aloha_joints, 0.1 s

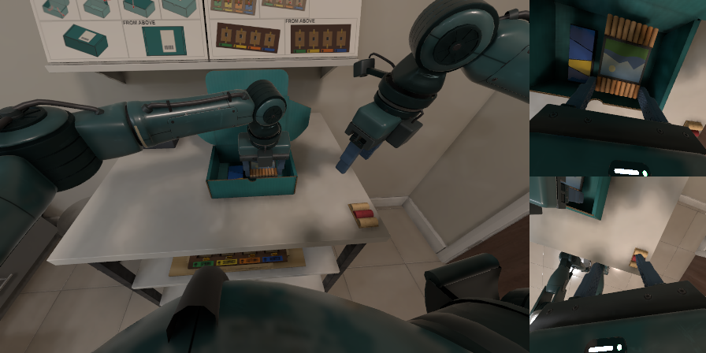R joints 103 73 -78 132 102 -97 39, 347 -264 184, 18 6 -98, 35 -94 1, 62. L joints 92 -4 -92 76 81 -84 70, 474 -111 73, 21 -4 -98, -19 -98 0, 74. Torso joints 299. Base. Head -14 45. Camera 108 -20 429, 68 -18 -71, -25 -97 0
[1.606, -0.067, -1.607, 1.327, 1.412, -1.468, 1.217, 0.67, 1.791, 1.277, -1.359, 2.296, 1.775, -1.694, 0.687, 0.56, 0.299, 0.000, 0.000, 0.000, -0.251, 0.788]

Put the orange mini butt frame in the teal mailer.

[1.544, -0.067, -1.646, 1.328, 1.358, -1.419, 1.231, 0.63, 1.791, 1.277, -1.359, 2.296, 1.775, -1.694, 0.687, 0.56, 0.299, 0.000, 0.000, 0.000, -0.251, 0.788]
